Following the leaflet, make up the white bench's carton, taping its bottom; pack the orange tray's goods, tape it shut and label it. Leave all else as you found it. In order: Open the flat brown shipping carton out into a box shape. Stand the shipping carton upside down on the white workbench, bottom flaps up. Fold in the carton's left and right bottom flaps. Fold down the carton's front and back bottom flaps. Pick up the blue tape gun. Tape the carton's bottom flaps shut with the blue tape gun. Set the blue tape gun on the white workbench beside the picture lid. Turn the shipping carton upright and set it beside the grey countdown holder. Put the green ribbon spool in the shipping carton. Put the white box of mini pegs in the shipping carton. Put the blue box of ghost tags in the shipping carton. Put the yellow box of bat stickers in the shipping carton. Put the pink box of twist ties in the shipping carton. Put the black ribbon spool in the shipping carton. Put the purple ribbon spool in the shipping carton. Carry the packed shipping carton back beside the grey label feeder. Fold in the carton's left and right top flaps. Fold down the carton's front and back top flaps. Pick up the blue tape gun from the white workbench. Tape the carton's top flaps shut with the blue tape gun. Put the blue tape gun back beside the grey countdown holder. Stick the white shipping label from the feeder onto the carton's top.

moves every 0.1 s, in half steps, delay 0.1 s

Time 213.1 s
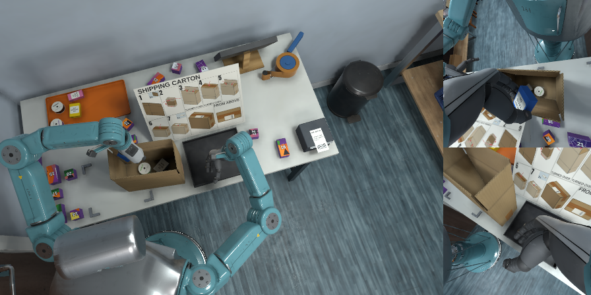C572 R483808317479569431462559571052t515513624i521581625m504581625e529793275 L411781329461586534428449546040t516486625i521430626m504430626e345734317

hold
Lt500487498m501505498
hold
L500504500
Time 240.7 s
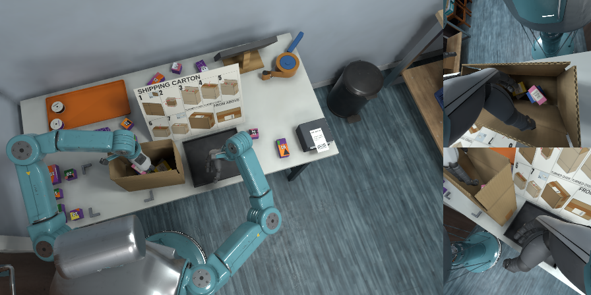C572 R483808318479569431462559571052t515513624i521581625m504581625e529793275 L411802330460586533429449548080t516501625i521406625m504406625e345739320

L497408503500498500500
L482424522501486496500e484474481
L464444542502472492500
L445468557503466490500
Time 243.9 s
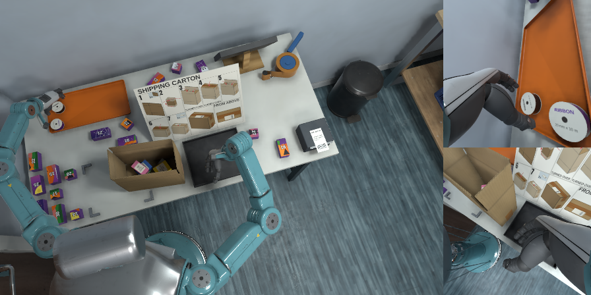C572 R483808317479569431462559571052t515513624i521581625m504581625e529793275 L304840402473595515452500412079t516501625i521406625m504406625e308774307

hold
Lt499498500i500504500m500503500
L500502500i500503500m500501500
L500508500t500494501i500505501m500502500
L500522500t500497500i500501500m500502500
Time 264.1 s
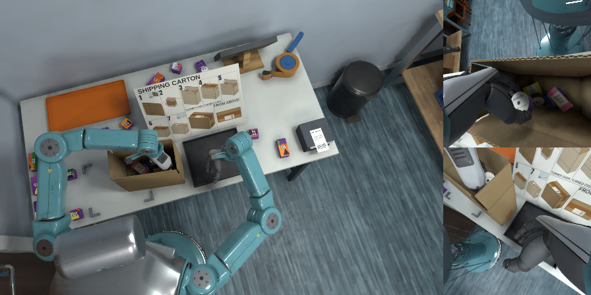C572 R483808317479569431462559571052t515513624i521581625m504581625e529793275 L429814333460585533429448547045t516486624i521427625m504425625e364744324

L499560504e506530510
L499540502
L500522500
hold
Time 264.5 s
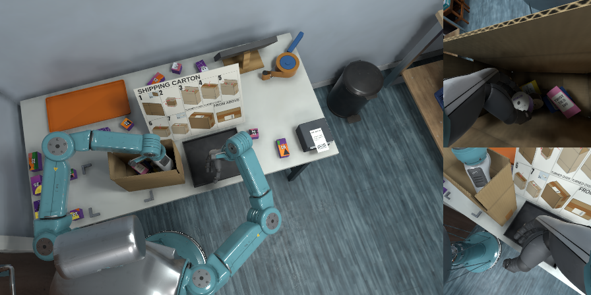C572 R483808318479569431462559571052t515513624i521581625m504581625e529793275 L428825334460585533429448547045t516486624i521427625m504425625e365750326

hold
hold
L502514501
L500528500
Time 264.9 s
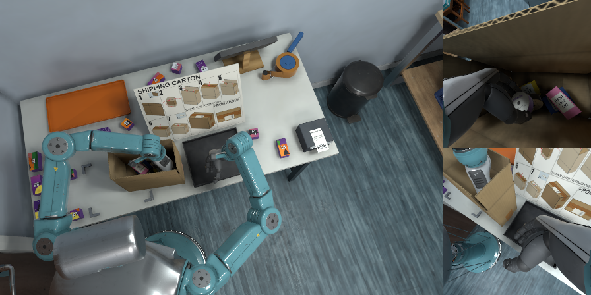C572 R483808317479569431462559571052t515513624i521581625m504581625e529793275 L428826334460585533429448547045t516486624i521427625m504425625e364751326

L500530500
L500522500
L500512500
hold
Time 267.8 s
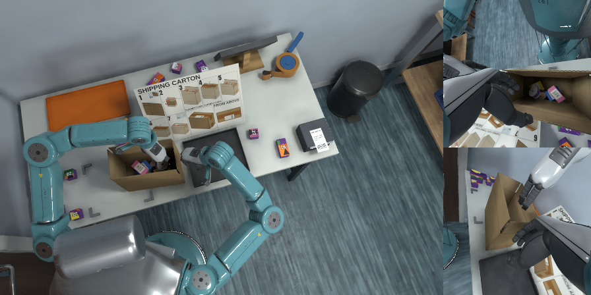C572 R466799324498599487414505551033t515523624i521571626m504571625e531788276 L428785333460585534429448547063t515493624i522415626m504414625e363733319

Le503554528
Le507558527
Le510562525
R500500500e499504502 Le515564523
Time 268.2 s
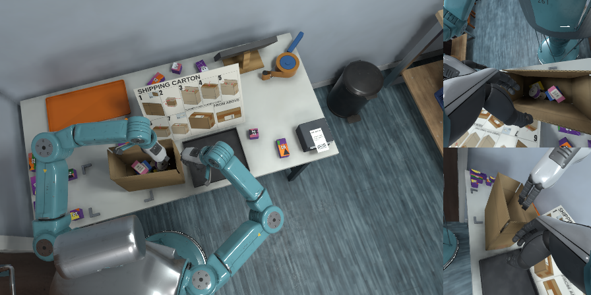C572 R466799324498599487414505551033t515523624i521571626m504571625e531788276 L428785333460585533429448547063t515492624i522415626m504414625e363743323

Re501496496 Le520564518
Le525560513
Le528564510
Le529560506
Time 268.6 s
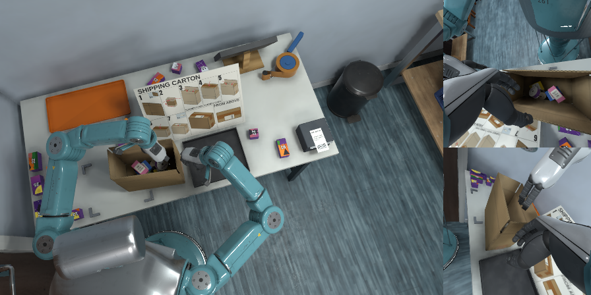C572 R466799324498599487414505551033t515523624i521571626m504571625e531788276 L428785333460586533429448547063t515492624i522415626m504414625e367756327

hold
Le510514501
hold
hold
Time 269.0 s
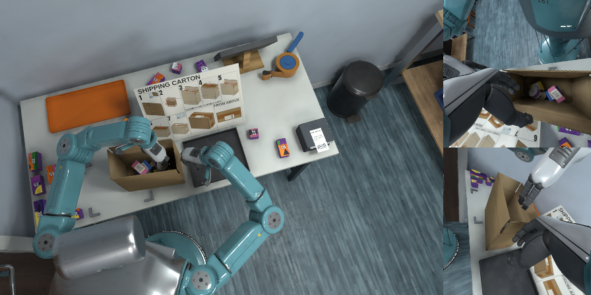C572 R466800324498599487414505551033t515523624i521571626m504571625e531788276 L428785333460585533429448547063t515492624i522415626m504414625e371765328

hold
R503488503506490502500 L493502496496490491500t500495500i499503500m501504500e472498503
R505476505512480501500 L485504494493478479500t500490500i499509500m501510500e449500505
R502470507515474500500 L477504492492474477500t500488500i500512500m500512500e431500504
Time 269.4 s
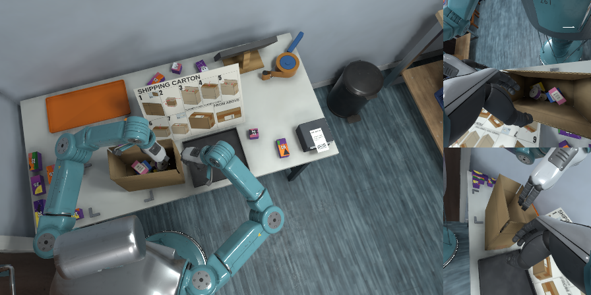C572 R467798324498599490412503547033t515523624i521571626m504571625e531788276 L428785333463588530424452544059t515490624i521416626m504416626e369765328

R496468505513474497500 L476504489492474477500t500489500i500512500m500511500e427500501
R492468506513476499500 L474502491492474477500t500497500i500502500m500501500e432508498
R488468505515476500500 L469498492490474476500t500501500i500502500m500502500
R482468503515476500500 L463496490490476476500t500498500i500502500m500502500
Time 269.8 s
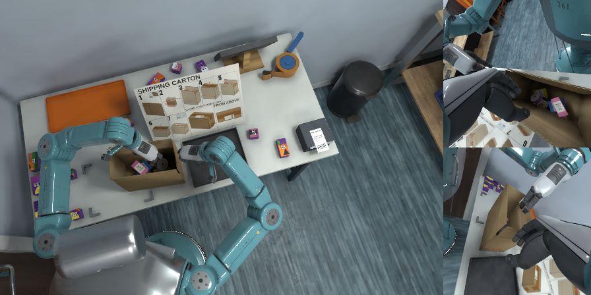C572 R466791326499600500405499530033t515523624i521571626m504571625e529784279 L423786330474595519410469530039t515480625i521426626m504426626e354765329

R479470502513476497500 L459496491490474476500t500497499i500505499m500503499
R474474503513474497500 L455494490489474478500t500498500i500502500m500502500
R470476502513474499500 L451492491489474478500t500498500i500502500m500501500
R468482502513476499500 L445490489487474480500t500495499i500503499m500502499
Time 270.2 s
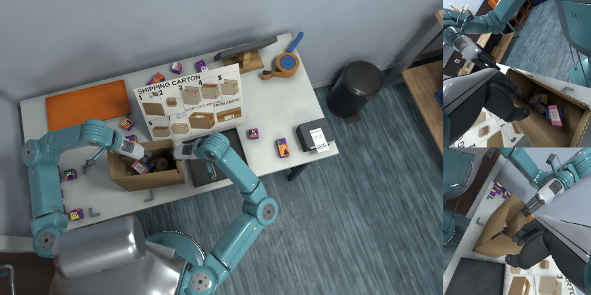C572 R461785327499600510401498511033t515523624i521571626m504571625e525781282 L414785328488599508402487514034t515479624i521430625m504429625e339771326

R468488504513476499500 L437490489486474482500t500499500i500499500m500501500
R470498504513476499500 L430492491486472484500m500499500
R472506505513476499500 L423496493485472486500m500499501
R474518505513476497500 L421510499483472493500i500499500
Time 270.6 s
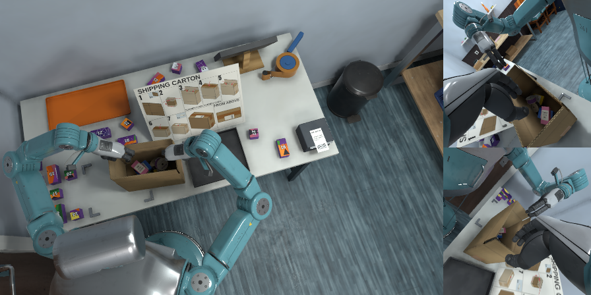C572 R454783328497598519400498493033t515523624i521571626m504571625e520780286 L401783325501600497400501494032t515477624i521429625m504429625e321775318

R478526504513476497500 L429524503483476502500
R487518503 L455522504488486505500
R496506501502496501500
hold
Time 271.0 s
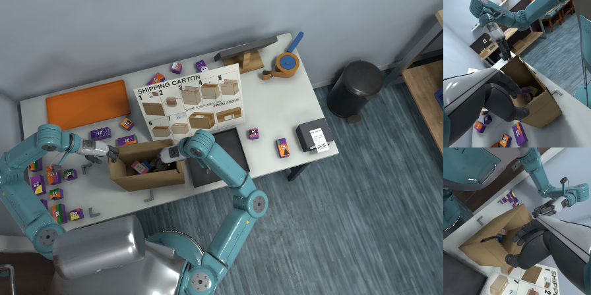C572 R450787329496597525402501480033t515523624i521571626m504571625e517782288 L389787325502599488402500480033t515477624i521429625m504429626e307777306

hold
R500500500500500500500
hold
L500500500e507514506
Le512526509
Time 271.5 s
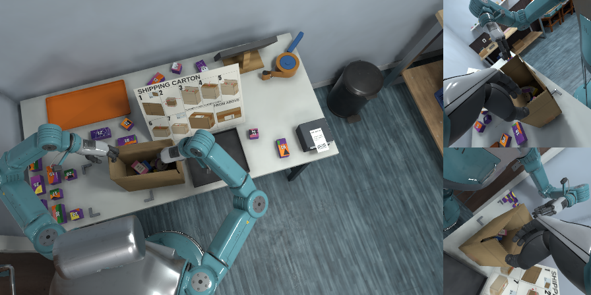C572 R450787329495597525402501480033t515523624i521571626m504571625e517782288 L389787325502599488402500480033t515477624i521429625m504429626e307777307

Le519536514
Le526540518
Le530542519
Le525532513
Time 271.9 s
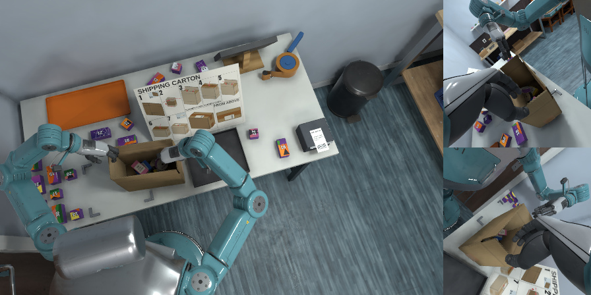C572 R450787329495597525402501480033t515523624i521571626m504571625e517782288 L389787325502599488402500480033t515477624i521429625m504429626e311784309

L500500500500498500500
hold
hold
hold
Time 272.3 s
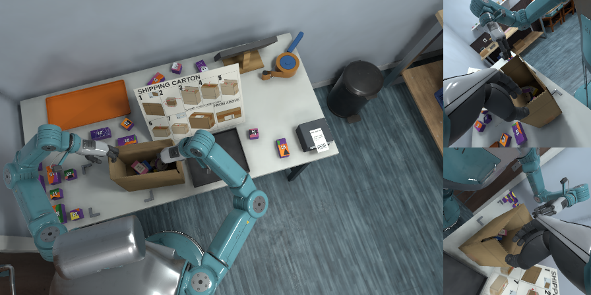C572 R450787329495597525402501480033t515523624i521571626m504571625e517782288 L389787325502599488402500479033t515477624i521429625m504429626e314788311

R499532510 L501532496
R497562518 L502564492500502500500
R497572520 L500574492
R496562515 L500564494
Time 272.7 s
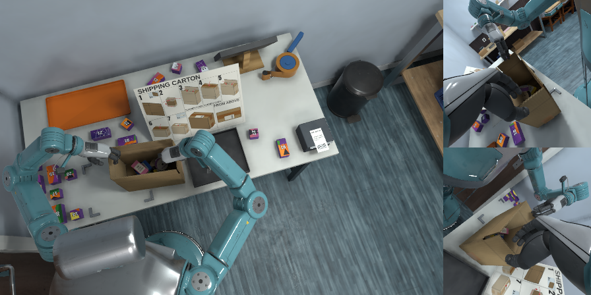C572 R450793331495597525402500480033t515523624i521571626m504571625e517786287 L389793324502599488402500480033t515477624i521429625m504429626e312791308

R498538508 L502538494
hold
hold
hold
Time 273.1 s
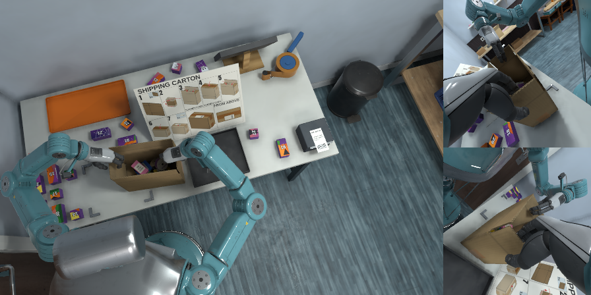C572 R449802333495597525402500480033t515523624i521571626m504571625e517791286 L389802323502599488402500480033t515477624i521429625m504429626e309794304

hold
hold
L500500500
R502498501
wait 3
Rt500504500i500493499m500496500 Lt500495500i500504500m500506500
hold
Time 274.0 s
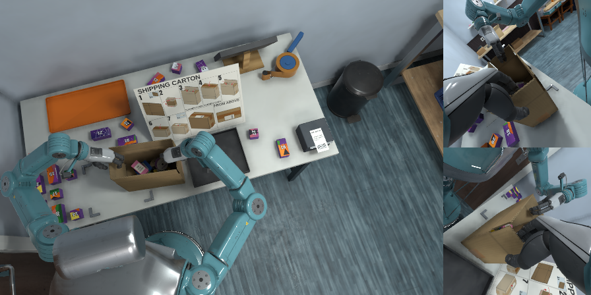C572 R450801333495597525402500480032t515523624i521571626m504571625e517791286 L389802323502599488402500480033t515477624i521429625m504429626e309794304

Rm500496500 Li500505500m500506500
Rt500503500i500496500m500495500 Lt500496500i500505500m500506499
Rt500503500i500496500 Lt500496500i500505500m500506500
Rt500503500m500495500 Li500505500m500505500
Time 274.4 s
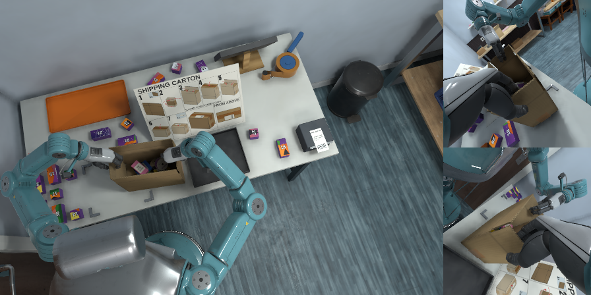C572 R450801333495597525402500480022t515528624i521563625m504565625e517791286 L389802323502599488402500480021t516472624i521435625m504437625e309794304

Rt500503500i500496500m500495500 Lt500496500i500505500m500505500
Rt500503500i500496500m500495500 Lt499496500i500505500m500506500
Rt500504500i500496500m500495500 Lt499496500i500505500m500505500
Ri500496500m500495500 Lt500496500i500505500m500505500
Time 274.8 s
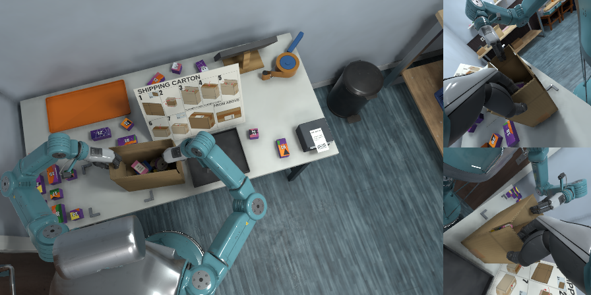C572 R450801333495597525402500480013t516531624i521558625m504560625e517791286 L389802323502599488402500480010t515467624i521441625m504444626e309794304

Rt500504500i500496500m500495500 Lt500496500i500505500m500505500
Rt499504500i500495500m500495500 Lt500496500i500505500m500501500
Rt499504500i501500500m499500500 Lt500495500i500505500m500500499
Rt500504500i500501500m500501500 Lt500495500
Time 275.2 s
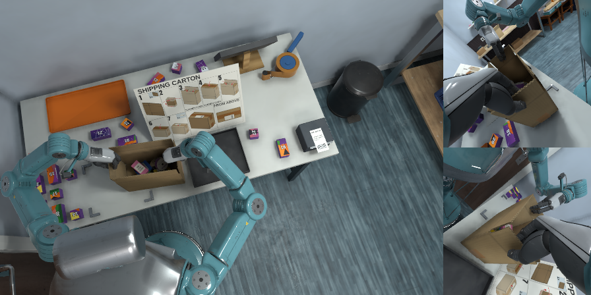C572 R449801333495597525402500480004t515535624i521555626m504555626e517791286 L389802323502599488402500480002t515463624i521446626m504446626e309794304

Rt500504501 Lt500495498i500504498m500504498
Rt500504500 Lt501486494i499510495m500508497
Rt500505500 Lt503477490i498516492m501510496
Rt500505498i500496499m500497499 Lt503475489i498517492m501510496
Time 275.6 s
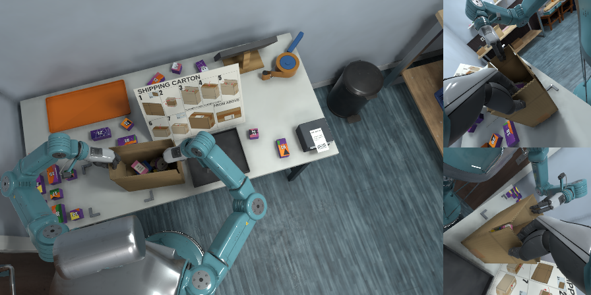C572 R450801333495597525402500480002t515539625i521556626m504556626e517791286 L389802323502599488402500480000t515461624i521448625m504447625e309794304

Rt501514494i499489496m500494497
Rt503522490i499483493m500490496
Rt503524489i499483492m500490495
Ri499483492
hold
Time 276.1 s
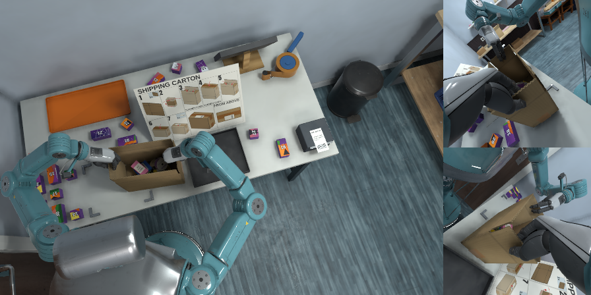C572 R449802333495597525402500480000t515541624i521554625m503555625e517791286 L389802323502599488402500480000t516461624i524449625m505448625e309794304

Ri499484493
hold
R500496500 L498496499
R500490500 L498492499
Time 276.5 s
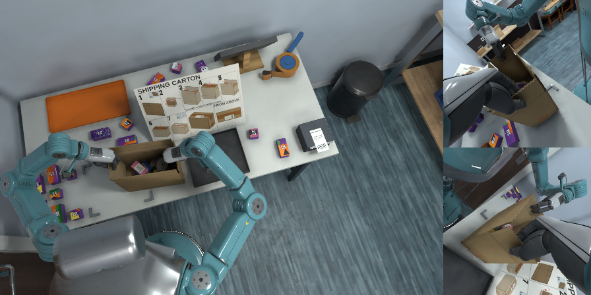C572 R449802333495597525402500480000t515541624i522554625m503555625e517791286 L389802323502599488402500480000t516461624i525449625m505448625e309794304

R500480500 L500480500
R500468500 L500468500
R500452500 L500452500
R502436501 L500436500
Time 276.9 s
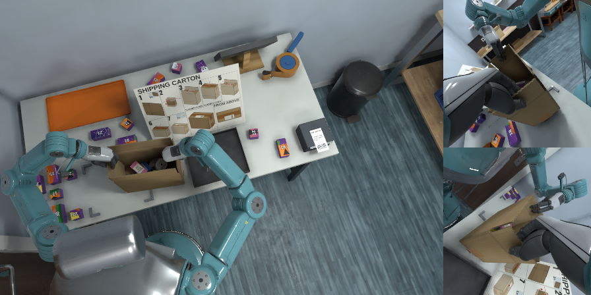C572 R449797333495597525402500480000t516541624i523554625m503555625e516789287 L389797323502599488402500480000t516461624i524449625m505448625e310793306

R502426501 L500428500
R500426500 L500428500
R500438500 L498436499
R500454500 L499452498
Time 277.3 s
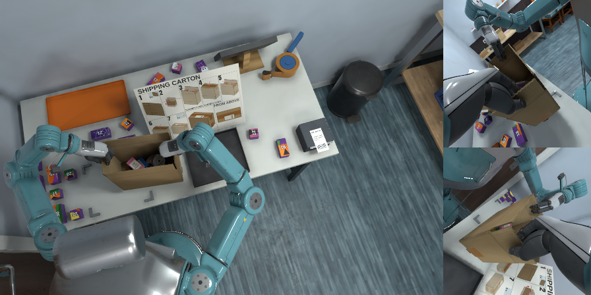C572 R449782333495597525402500480000t516541624i523554625m503555625e514779290 L389782323502599488402500480000t516461624i524449625m505448626e315786312

R501472498 L500472500
R501486498 L500488500
hold
hold
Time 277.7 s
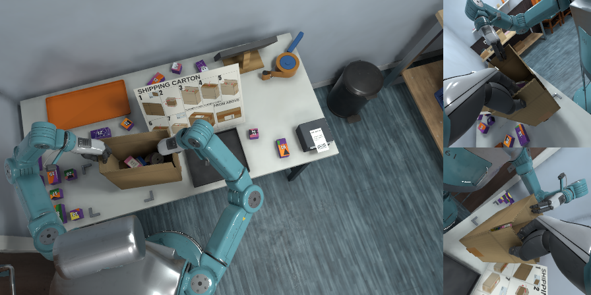C572 R449776333495597525402500480000t516541624i523554625m503555625e512775291 L389777323502599488402500480000t516461624i524449625m505448626e318782315

hold
B501498501
B502495502
Lt503475488i495516492m500509495 B503490503
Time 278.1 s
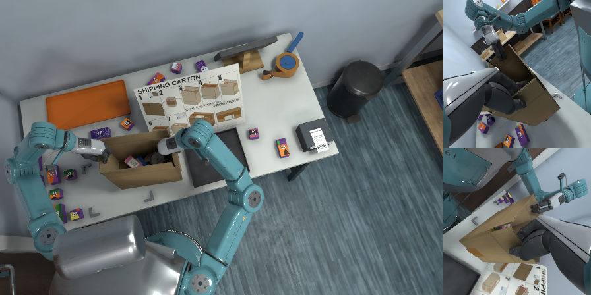C572 R450776333495597525402500480000t516541624i523554625m503555625e513775291 L389777323502599488402500480000t516461624i524449625m505448626e318782315

Rt502523489i497483492 B505484505
B507478508
R504500501 B508472510
B510468511
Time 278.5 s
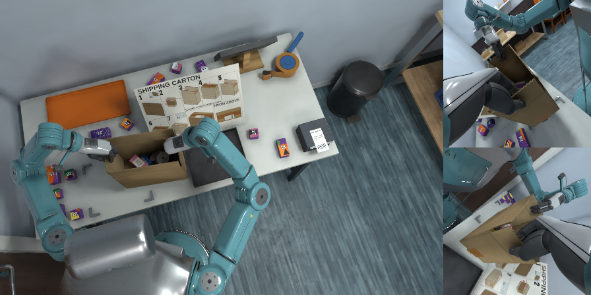C572 R456776334495597525402500478000t516541624i523554625m503554625e518775293 L396777323503599488402500478000t516461624i521448625m504448626e323782313

B512463512
B513459514
B514454516
B516450517
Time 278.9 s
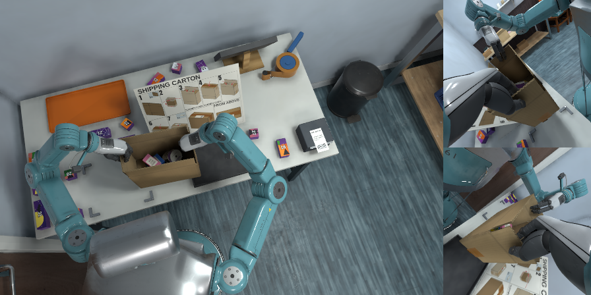C572 R469777337494597525403500474000t516541624i523554625m503554625e532775298 L409777324503599488403500474000t516461624i521448625m504448626e337782311

Lt504476489i499516493m501510494 B517447518
B518444519
B520441520
Li503514494 B521438521
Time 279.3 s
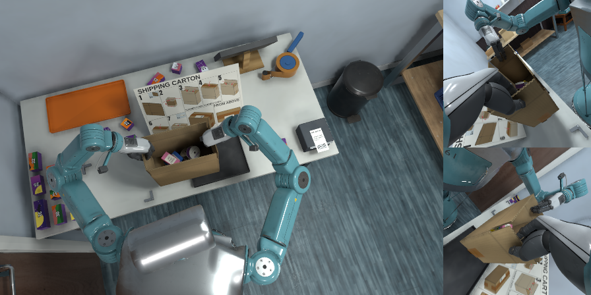C572 R487777342492597525405500469000t516541624i523554625m503554625e552775307 L429777325504599489405500469000t515461624i517448625m505448625e356782308

Ri496482491m502490495 B521436522
B521434523
Lt502476489i498516492 B522433523
Rm500492496 B522432523
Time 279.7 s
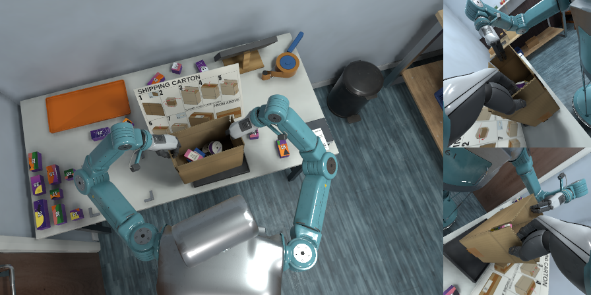C572 R509776349491597524407500462000t516541624i523553625m505554625e576775318 L452777328505599489407500462000t517461624i523448625m505448625e380782307

B523432523
B523432524
B522432524
B522433523
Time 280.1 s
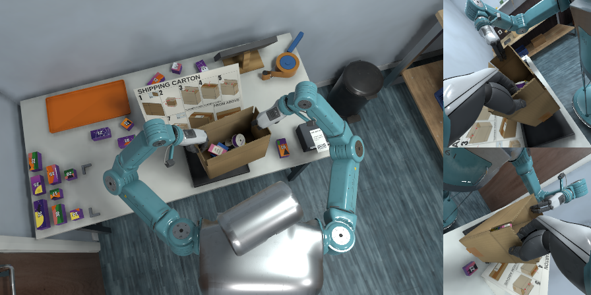C572 R531777359489597523410500456000t516541624i523553625m505554625e600775333 L475777334505599489410500456000t517461624i522448625m505448625e405782307

B521434522
B521436522
B520438521
B519441520
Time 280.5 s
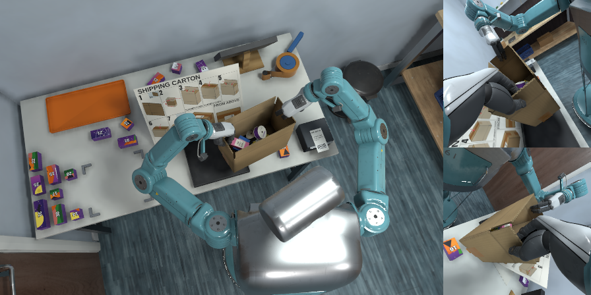C572 R552777369487597522414500449000t516541624i523553625m505554625e622775348 L498777340506599490414500449000t517461624i522448625m505448625e430782309

B518444519
B517448518
B516452517
B514455515
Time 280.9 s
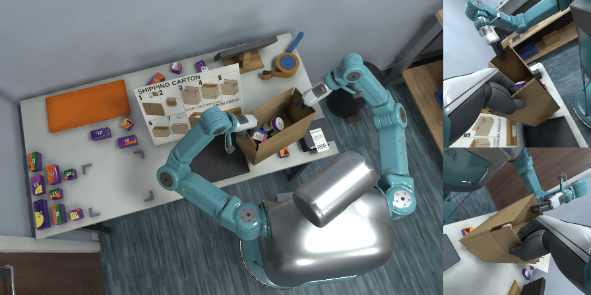C572 R568777379486597522417500444000t516541624i523553625m505554625e640775363 L516777347507599490417500445000t517461624i522448625m505448625e451782312

B513459514
B511464512
B510469510
B508474509
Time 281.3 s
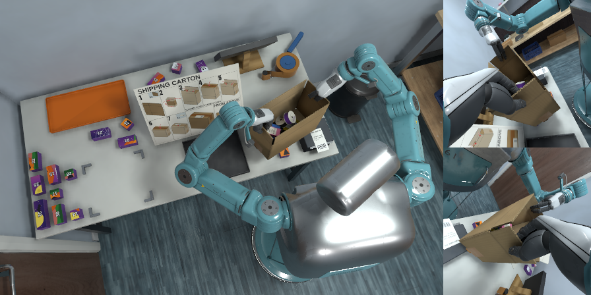C572 R580777387485597521419500441000t516541624i523553625m505554625e653775374 L529777352507599490419500441000t517461624i522448625m505448625e466782314

B506480507
B505485505
B503490504
hold
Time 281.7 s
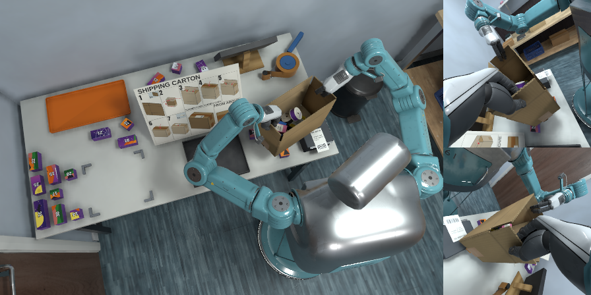C572 R585777390485597521420500440000t516541624i523553625m505554625e660775380 L535777355507599490420500440000t517461624i522448625m505448625e474782316

Rt502523490i496481491m500491496
Lt501476489i498515493
hold
hold
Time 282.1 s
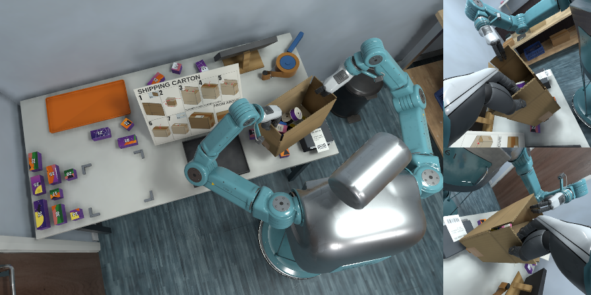C572 R585777390485597521421500439000t516541624i523553625m504554625e660775380 L535777355507599490420500439000t518461624i526449625m505448625e475782316

Lt498476489i492515492
hold
hold
R508498512500504500500 L503498521500504500500
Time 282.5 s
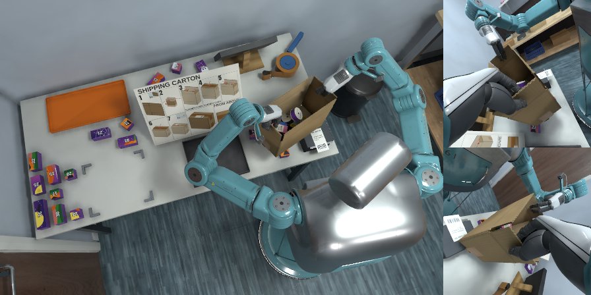C572 R585777390485597521421500439000t516541624i523553625m504554625e660775380 L535777355507599490421500439000t518462624i526449625m505449625e475782316

R516498527502508501500 L507498543502508501500
R526500544503514503500 L511498566502514501500e522484538
R530500553503518503500 L512500583503518503500e529478546
R533500556504518501500 L512500593504520501500
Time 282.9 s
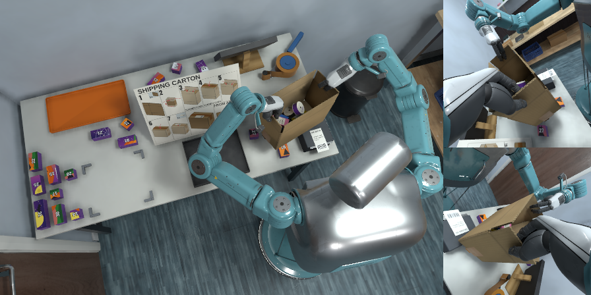C572 R589777397485596523416500445000t516541624i523553625m504554625e663775380 L537777366506599491416500445000t518462624i525449625m505449625e478781322

R534502559504518501500 L513502597504520501500t499475489
R531504556503518500500 L514504590504518501500
R526510547503518500500 L514510578503516503500
R518526534503512500500 L508526558503512503500
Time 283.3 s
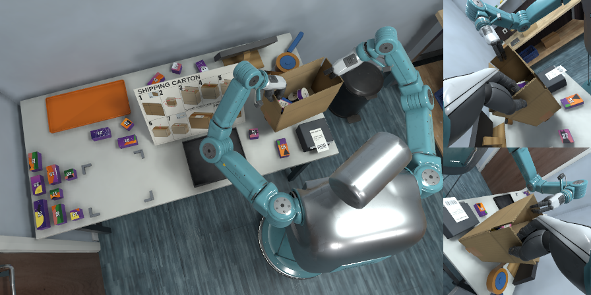C572 R595777409488596526410500457000t516540624i523553625m504554625e667774380 L539778385504600492410500457000t518462624i525449625m505449625e488778334

R511544523503508500500 L505544539504508501500
R506560511 L501560523
R503568503502502501500 L499568510
R502566501 L499566502
